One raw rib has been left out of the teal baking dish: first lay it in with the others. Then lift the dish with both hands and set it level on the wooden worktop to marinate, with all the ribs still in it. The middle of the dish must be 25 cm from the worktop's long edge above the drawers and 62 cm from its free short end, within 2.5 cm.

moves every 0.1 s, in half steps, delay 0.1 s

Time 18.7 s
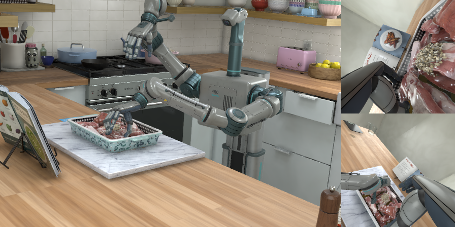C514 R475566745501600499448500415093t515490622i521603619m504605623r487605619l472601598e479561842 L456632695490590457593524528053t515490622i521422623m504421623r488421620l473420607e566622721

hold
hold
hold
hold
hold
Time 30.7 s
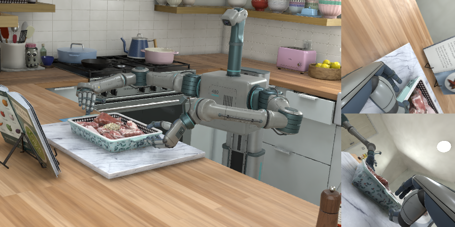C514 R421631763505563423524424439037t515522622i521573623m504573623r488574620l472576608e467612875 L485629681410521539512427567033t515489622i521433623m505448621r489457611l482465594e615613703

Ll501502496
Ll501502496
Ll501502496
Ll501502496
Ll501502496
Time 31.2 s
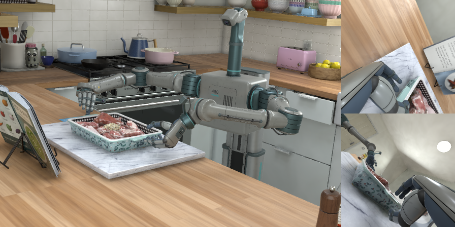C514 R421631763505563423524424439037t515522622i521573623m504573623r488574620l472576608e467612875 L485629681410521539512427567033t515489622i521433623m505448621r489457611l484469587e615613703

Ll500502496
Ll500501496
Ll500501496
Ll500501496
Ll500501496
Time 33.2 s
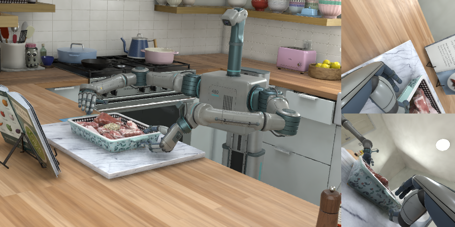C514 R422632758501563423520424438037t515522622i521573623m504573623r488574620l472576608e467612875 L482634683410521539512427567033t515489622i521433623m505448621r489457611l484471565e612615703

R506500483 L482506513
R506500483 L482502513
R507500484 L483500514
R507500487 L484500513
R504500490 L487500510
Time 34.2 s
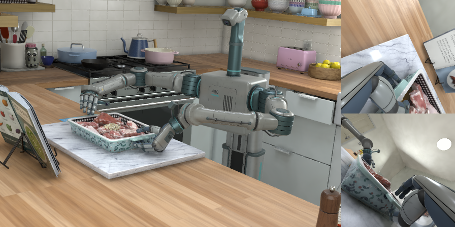C514 R425632752501563423520424438037t515522622i521573623m504573623r488574620l472576608e466611873 L476635688410521539512427567033t515489622i521433623m505448621r489457611l484471565e607615704

hold
hold
hold
hold
hold
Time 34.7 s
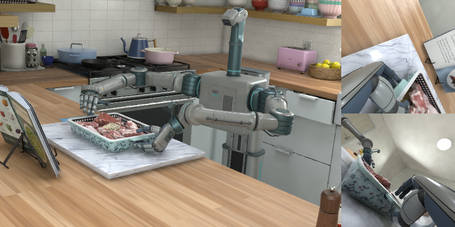C514 R425632752501563423520424438037t515522622i521573623m504573623r488574620l472576608e466611873 L476635688410521539512427567033t515489622i521433623m505448621r489457611l484471565e607615704

Lt501490500i500507499m500507495r501507493
Lt502483500
Li500507499m500506495r501507493
Li500507499m500503497r501504495
Lt500493500i500506499m500502497
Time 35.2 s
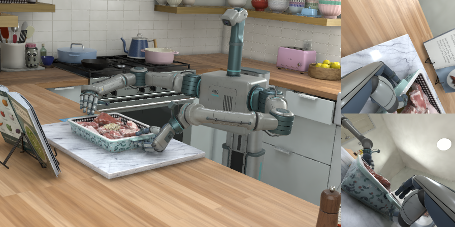C514 R425632752501563423520424438037t515522622i521573623m504573623r488574620l472576608e466611873 L476635688410521539512427567013t517475622i521440622m504455616r490464604l484471565e607615703

Lt500490500i500506499m501503496r501502496
Lt500487498i500510497m501504495r500503495
Lt499484497i500512497r500504495
Lt498483494m501505496
Lt498481493i499511496m500505498r500504497
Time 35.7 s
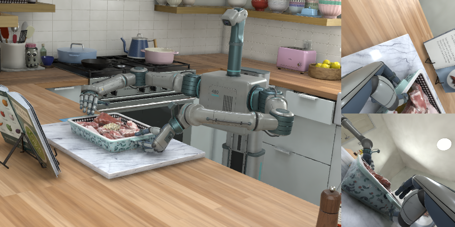C514 R425632752501563423520424438037t515522622i521573623m504573623r488574620l472576608e466611873 L476636688410521539512426567009t519474624i522444621m505456613r490466600l484471565e607615704

L500496500t497481493i498512496m500504499r500504498
hold
hold
hold
L501494501499500499500
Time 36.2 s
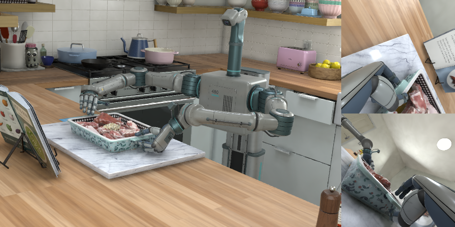C514 R424632752501563423520424438037t515522622i521573623m504573623r488574620l472576608e466611873 L476636688410521539512426566008t519474623i521445621m505457614r490467601l484471565e607615704

hold
L500494503t494496499i501499500m500499500r500498501
Lt494495498r501497501
Lt493495498i502499500m500498500r501497501
Lt492494499i501502500
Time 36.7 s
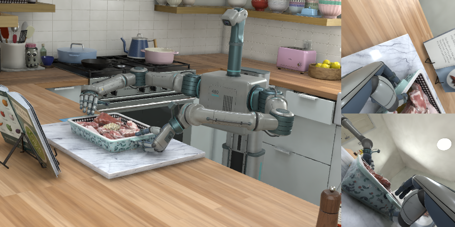C514 R425632752501563423520424438037t515522622i521573623m504573623r488574620l472576608e466611873 L476635688411521539512426567011t517474622i522441622m505454615r491464602l484471565e607615703

R500500500 Li501505499m500502499r500501498
Lt492494500i499509498m500505499r500504497
hold
hold
Rt501509500i500493500m500491500
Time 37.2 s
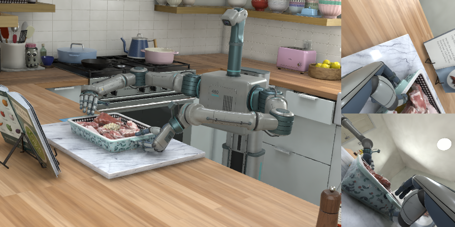C514 R425632752501563423520424438037t515522622i521573623m504573623r488574620l472576608e466611872 L476635688410521539512426566010t516475624i522443622m505456615r490464602l484471565e607615703

Rt501516500i501491499m500488498 L500496503
Ri501490499m500484494
Rt501509500i500489498m501484493
Rt501510499i500491498m501485492
Rt501515497i499492499m501487493
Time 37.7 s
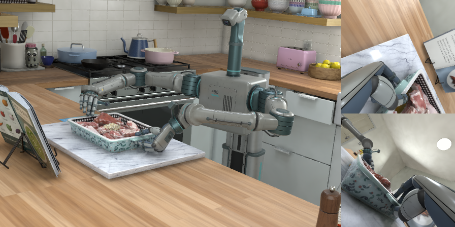C514 R424632752501563423520424438012t516531623i522561622m505555618r488574620l472576608e466611872 L476635688411521540512426566011t516475624i521443622m505456616r490465602l484471565e607615703

Rt501518496i499493499m500487492
R501500501500500500500i499493499
Ri499489497
R503502500t501519494m498489493
hold
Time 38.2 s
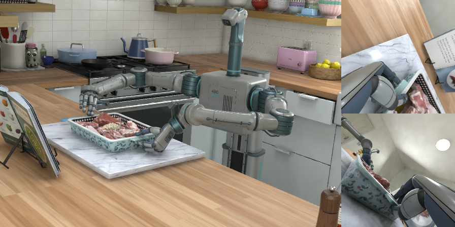C514 R424632752501562422520423439011t516530625i521558622m506553616r488574620l472576608e466611873 L476635688411521540512426566010t516475624i521443622m505456616r490465602l484471565e607615703

hold
hold
Rm501495497
Ri500489497
hold
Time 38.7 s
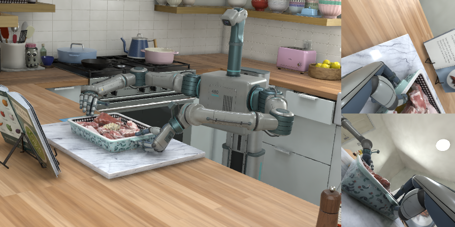C514 R424632752501562422520423439008t517531624i521559622m504549613r487574620l472576608e466611873 L476635688411521540512426566010t516475624i521443622m505456616r490465602l484471565e607615703

Rm500495497
R503500500
R503496500 L500494503
R501490499 L500492503
R503484500 L500488503
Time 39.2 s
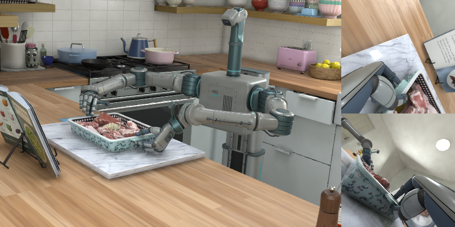C514 R424631752501563422520423439007t517530624i522558622m504546612r487574620l472576608e466611873 L476635688411521540512426566010t516475624i521443622m505456616r490465602l484471565e607615703

R503480500m502495497 L500484503t494493495i499503499m500501497r500502498
R503476500i499492498m502495496 L500478503t494492494i499505499r500504497
R506470497i499494499m502494495 L506472500t494492493i499508498r500505496
R513466493t500523493i500496499m502494494 L516470496t495492494i500512496m501505494r500508494
R524464485500498503500i500498499 L527470487499498501500t496491496m501508493r501509492
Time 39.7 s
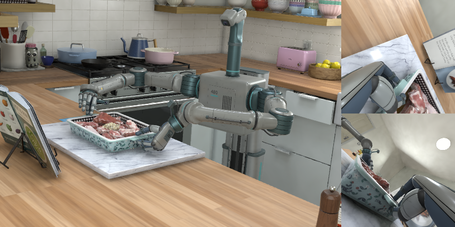C514 R424630751501563422520424438006t518527625i521554621m506540607r487574620l472576608e466611872 L476633686411521540512426566011t514473620i520440622m504453615r490464603l484471565e608613703

R531460475 L538468479499496501500t496489499i501512497m501510493r502509492e521498499
R537466463501496501500 L547470470497496500500
R543476455501496501500 L555480462499496499500
R551482444501494501500 L565486455499494499500t495495501i499506498m500503500r500500499
R560484432500494500500 L574488446497494500500t495492501i499508498m500503500r500500498
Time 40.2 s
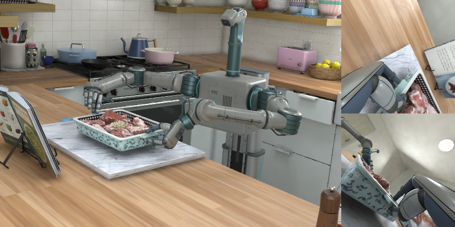C514 R433625739504563422522424440005t518526625i521554621m507538605r488574620l472576608e463609866 L488629677409521536509426567011t515474622i522442622m505455614r491466602l484471565e617613703

R565486427500492500500e483496449 L582488441497492500500t496489500i499511497m500505500r500500497
R567486422501492501500i500497499e485498445 L584488439497492500500m501507497r500502495
R565486424501492501500i500495499 L582490441499492499500t495491499m501510494r500505493
R567486422501492501500i499493498 L582490441499492499500t495492499m500510492r500508492
R567486422501492501500i499492498 L585490441497492500500
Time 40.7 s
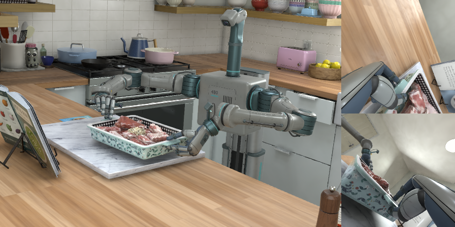C514 R450625717510563423527424441005t518526625i522553621m507538605r488574620l472576608e459609850 L509629659407521529504426567011t515473625i521441622m505455617r490464601l484471565e631614706

R568484421501494501500 L585488441497492500500
R570486422501494501500i500495499 L584488439499492499500
R567486425500492503500 L581488442499492499500
R564486425500492500500 L579488444497492500500
R567486422500492500500 L581488442499492499500
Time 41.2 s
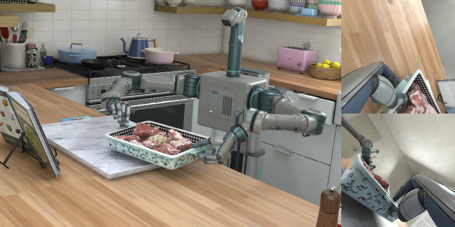C514 R467625694516563424531423444004t518525625i522552620m507537604r488574620l472576608e459609829 L531629640405520522500426567011t515474625i521442622m505456616r490466599l484471565e639613708

R568486424501494501500 L582490441497492497500
R567486425500494503500 L581488442497492497500t495495495i501503499m500501498r501500502
R567484422500492503500 L582488444499492499500t495495493i501506499m500501497r501499504
R564484425501492501500 L578488445499492499500t494496492i501509498r501500503
R562486429501494501500 L577488446497492500500t496493491i500513496m500504495r501502501
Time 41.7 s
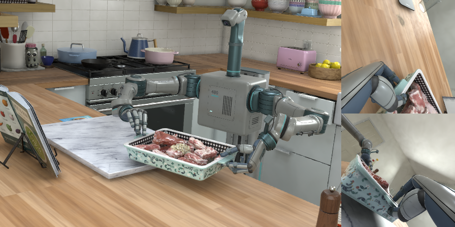C514 R483625673521562425535423446004t518525625i522552620m507537604r488574620l472576608e465610810 L550629624404521516495426567012t515474621i522439622m505453616r490464604l484471565e641613709

R557490438501494501500 L569490454497494500500t497492494i499512497m501507494r501504497
R551494446501494501500 L561494459499494499500t498489498m501510492r501507493
R541496456501496501500 L550496468499494499500
R533500468 L541500476
R526500477501498501500 L530502485499498499500
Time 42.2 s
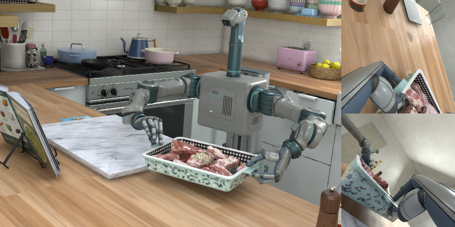C514 R497627655525563426538423448004t518525625i522552620m507537604r488574620l472576608e480612789 L566631610403521510491426567011t514473619i521440622m504454614r490464604l484471565e637612708

R517504489 L520506492499498499500
R510508499 L513510499
R504508504 L507510504
R503508508 L504508507
R503506508503500503500 L503504508
